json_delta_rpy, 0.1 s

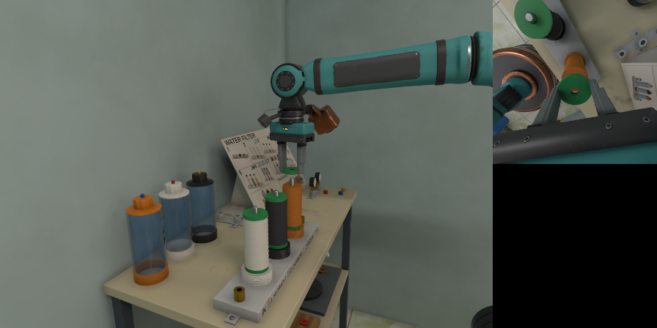R 559 134 216, -1 0 -100, 100 -8 -1, 47. Camera 119 827 421, 64 -74 -23, -76 -65 -3

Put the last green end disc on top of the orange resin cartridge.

{"arm": {"grip": 0.34}}
